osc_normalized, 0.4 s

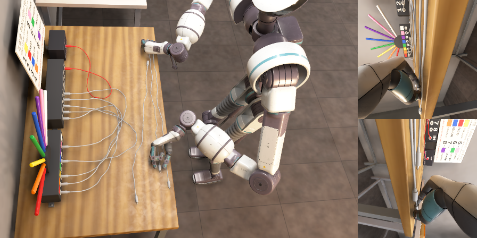R 448 -428 13, 11 -86 -50, 99 6 12, 8, tips 18 38 153, 23 79 155, 9 54 93. L 459 337 14, 11 86 -49, -99 6 -12, 8, tips 18 -38 153, 24 -79 155, 9 -55 93. Base. Camera 693 1027 1608, -19 -50 -85, -98 13 15

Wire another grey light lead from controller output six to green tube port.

[0.002, -0.001, -0.005, 0.000, 0.000, 0.000, 1.00, 0.003, 0.036, -0.001, 0.003, -0.021, 0.000, 0.000, 0.000, 0.000, 0.003, 0.002, -0.005, 0.000, 0.000, 0.000, 0.94, -0.004, -0.026, -0.001, -0.001, 0.026, 0.000, 0.000, 0.000, 0.000, 0.000, 0.000, 0.000]
